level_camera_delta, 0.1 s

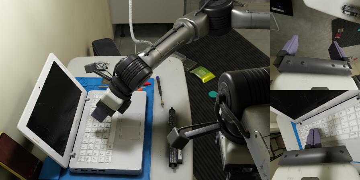R -139 648 578, -62 77 -13, 21 33 92, 0. L 144 479 300, 0 100 0, 7 0 100, 94. Camera 746, -4 69 72, 100 6 0

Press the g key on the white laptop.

R531468497500500500540 L501500500
